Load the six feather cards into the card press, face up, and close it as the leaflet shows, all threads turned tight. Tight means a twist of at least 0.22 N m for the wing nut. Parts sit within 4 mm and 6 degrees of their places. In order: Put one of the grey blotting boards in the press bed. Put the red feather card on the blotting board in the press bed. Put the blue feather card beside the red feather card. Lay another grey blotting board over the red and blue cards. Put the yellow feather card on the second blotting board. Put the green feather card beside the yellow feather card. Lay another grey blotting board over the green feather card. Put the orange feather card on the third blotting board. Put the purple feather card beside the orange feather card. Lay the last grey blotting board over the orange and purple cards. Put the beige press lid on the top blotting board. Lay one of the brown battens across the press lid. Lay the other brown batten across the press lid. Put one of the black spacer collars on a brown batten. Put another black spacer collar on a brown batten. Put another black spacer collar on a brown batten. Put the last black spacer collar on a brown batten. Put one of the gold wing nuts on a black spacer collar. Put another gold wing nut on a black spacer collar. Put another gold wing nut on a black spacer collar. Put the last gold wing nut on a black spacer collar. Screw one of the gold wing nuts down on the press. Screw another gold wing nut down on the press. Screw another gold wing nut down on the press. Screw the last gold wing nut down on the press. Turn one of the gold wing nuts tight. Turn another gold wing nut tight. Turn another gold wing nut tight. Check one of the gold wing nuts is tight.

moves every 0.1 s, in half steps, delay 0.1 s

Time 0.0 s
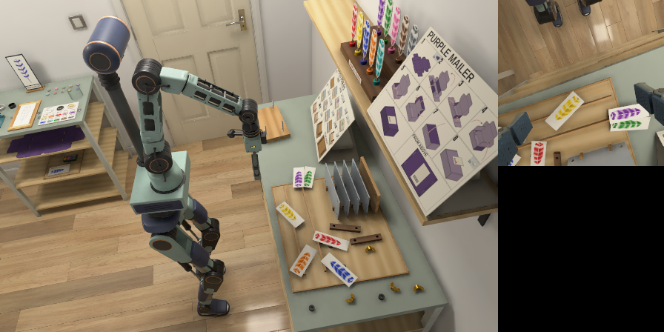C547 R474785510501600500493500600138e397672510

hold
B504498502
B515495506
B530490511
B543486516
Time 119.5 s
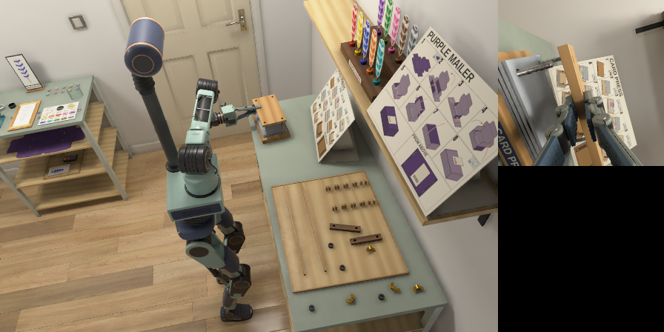C547 R469822643597499525499400499011e423746588

hold
R500500500498500498500
R500502500
R498506502499500496500
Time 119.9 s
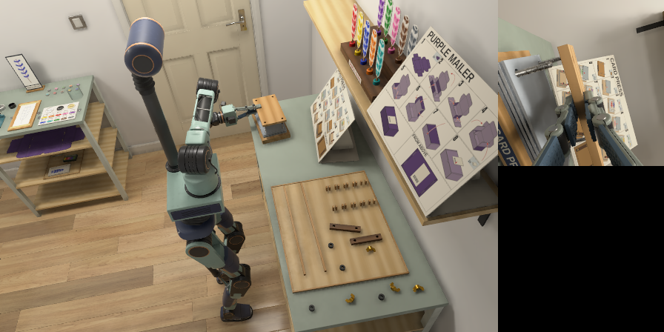C547 R469821643597500525500400499011e423745588

R496508501499500494500e481516504
R496510499e475512503
R498508500e486504500
R500506500e496502499
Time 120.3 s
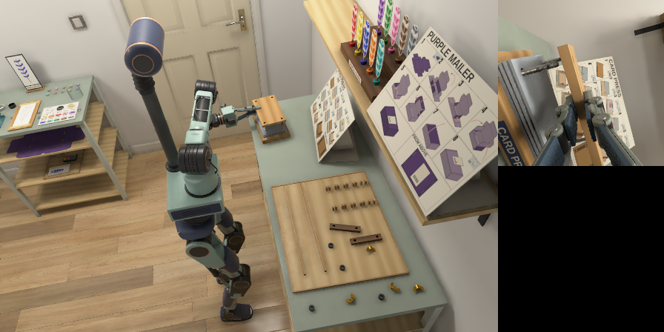C547 R469823643597497525497400500011e420748588

R502504500e498502500
R502506500e498504500
R500506500
R500508498
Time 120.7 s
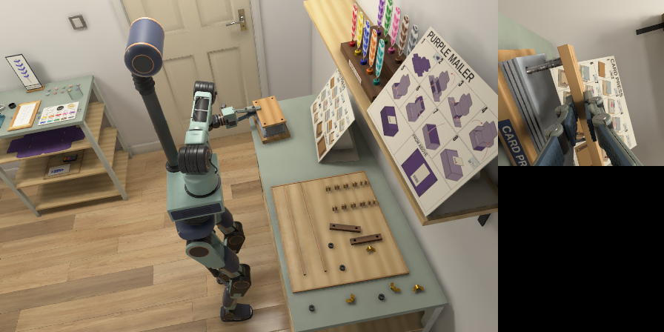C547 R469825643597497525497400500011e419749589

R500508498
hold
hold
hold
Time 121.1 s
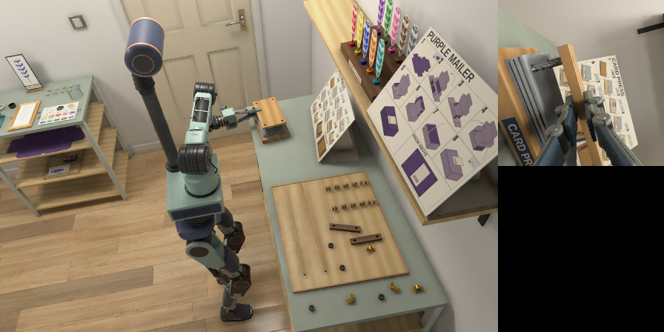C547 R469826643597497525497400500011e419750589

hold
R500520500497500510500
R500540500496500518500
R500530500496500512500
R498510500497500504510
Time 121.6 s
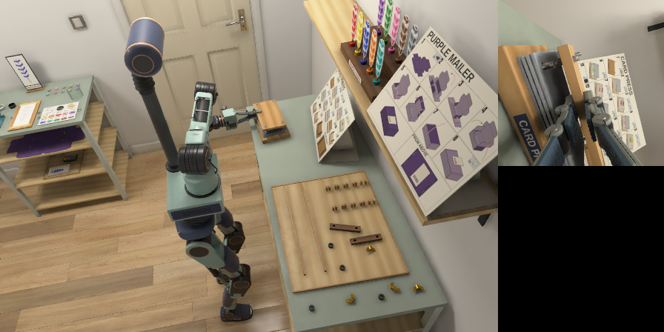C547 R469830643597504525504400501011e420750589

R498502500500500500505
hold
hold
hold
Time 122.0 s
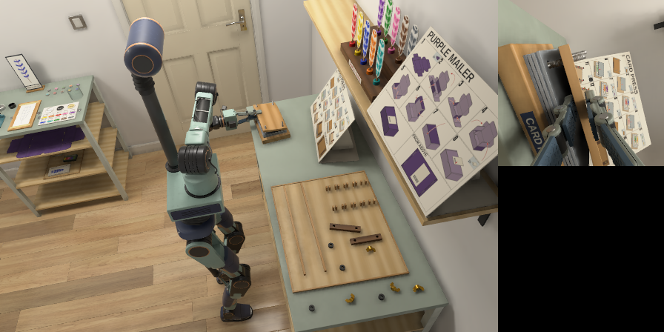C547 R469831643597506525506400502016e420750589

hold
R480504495
R463502491
R449500487
R451498487
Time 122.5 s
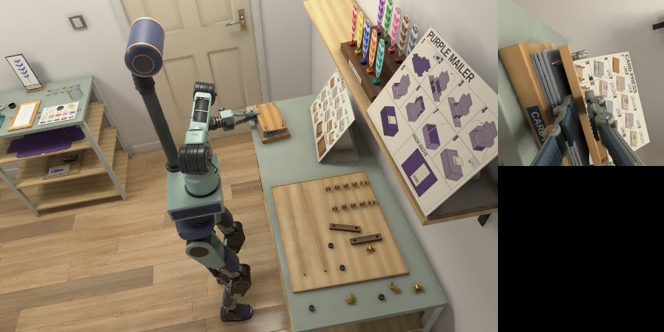C547 R464832642597506525506400502017e418750589

R473496492500500500500
hold
hold
hold
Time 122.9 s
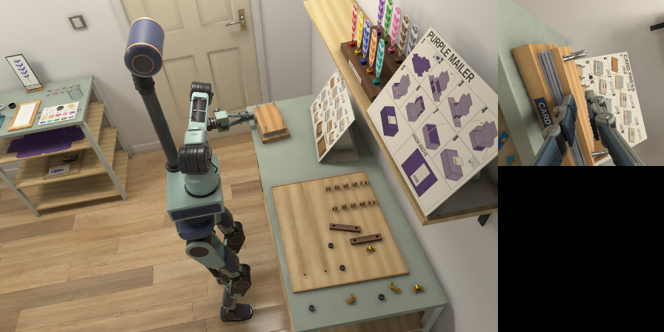C547 R459831641597506525506400502017e415749589

R513468478520502517500e538444491
R528436453542506534504
R548420432556512546500
R553424418564518551505
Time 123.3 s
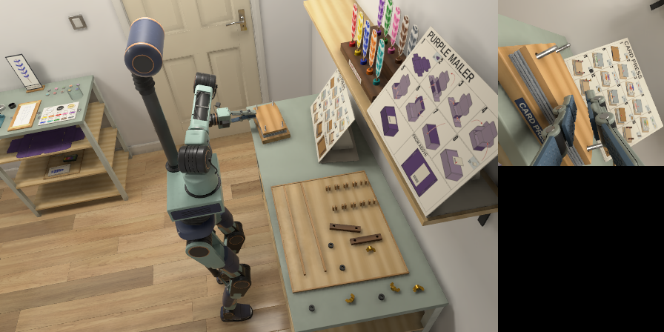C547 R463822634595517525522404482020e422737586

R561436405566524553500
R566452396564528551500
R571468392562534551500e578392385
R571482390558538552505e569404376
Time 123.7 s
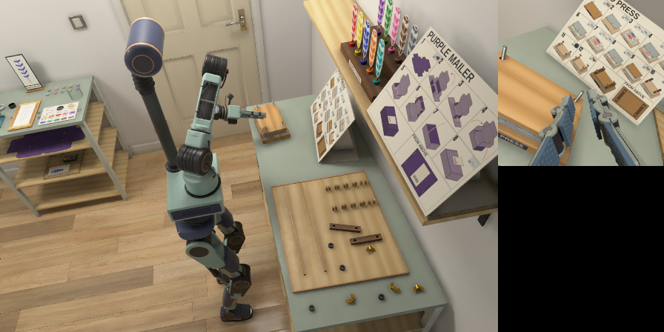C547 R476810613588542524547439436022e440706568

R571492389554542550500e550416371
R572498387554546550500e532424367
R572502387550550549500
R572502387546554549504
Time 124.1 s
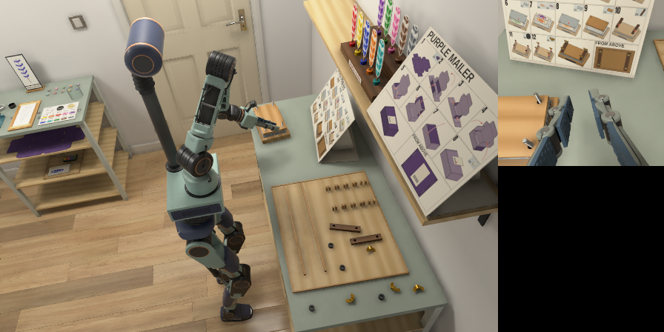C547 R492809589574564521535489407027e452688540

R569502390542558548500
R565502394538560545500
R562502399531558540500
R554502410523552535500
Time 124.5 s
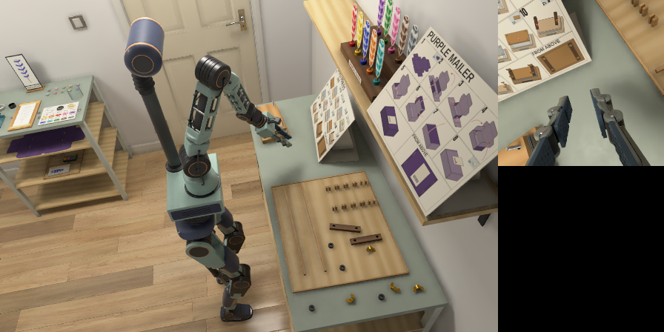C547 R507809565556582515489525404031e449677516

R549502424520548531504e508498455
R548500428518546529500e526506445
R546502427515546526500e534510440
R549502424514550528500
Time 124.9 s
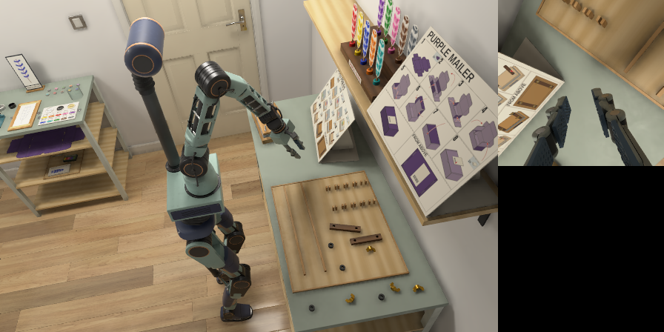C547 R519809548540591511450532419035e450676504

R557502409512560534500
R565500394511572538505
R567500392509576538500
R567500392503576535500
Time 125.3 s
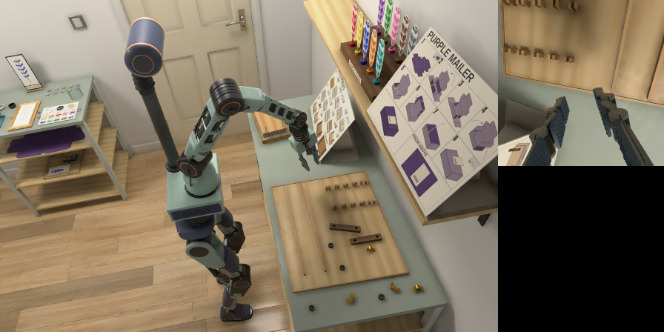C547 R532809527519598505412520456040e461682488

R569502390500578530500
R569502390499578522500
R571500389499578510500
R571502392498576502500
